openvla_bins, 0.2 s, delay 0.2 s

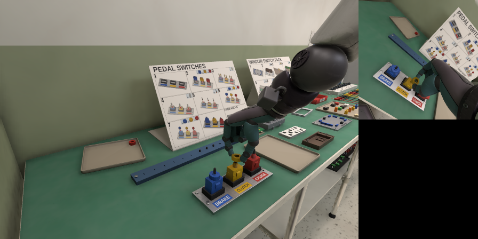R 140 83 456, 0 94 35, -66 -27 70, 8, tips 15 32 124, 15 64 125, 6 45 63, -11 43 56, -22 42 51. Base. Camera 330, 0 -93 -36

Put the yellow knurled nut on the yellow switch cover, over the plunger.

128 131 129 128 128 128 0 128 128 128 128 128 128 128 128 128 128 128 128 128 128 128 128 128 128
